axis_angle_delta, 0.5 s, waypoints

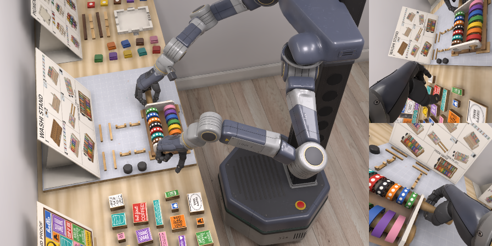R 556 -8 51, -1 13 -99, 100 3 0, 18, tips 15 28 124, 24 61 125, 6 62 125, -10 43 56, -22 42 51. L 521 370 161, 22 26 -94, -75 66 0, 34, tips 15 -13 124, 15 -80 126, 6 -44 74, -10 -40 66, -21 -39 60. Base. Camera 578 1304 1476, -8 -64 -77, -99 14 -2

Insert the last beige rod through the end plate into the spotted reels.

right position: 0.0 0.6 0.1; rotation: 0.75 -0.65 0.12 0.3; gripper: 0.4; thumb: 0.2 0.8 -0.2; index: -0.2 -0.6 -0.1; middle: 0.0 -0.4 -0.1; ring: 0.0 0.0 0.0; little: 0.1 -0.1 0.1
left position: 0.2 -0.3 -0.2; rotation: 0.73 -0.68 -0.09 0.3; gripper: 3.2; thumb: 0.0 -0.3 0.0; index: 0.0 0.4 -0.1; middle: 0.0 0.0 0.0; ring: 0.0 0.0 0.0; little: 0.0 0.0 0.0
base: 0.0 0.0 0.0
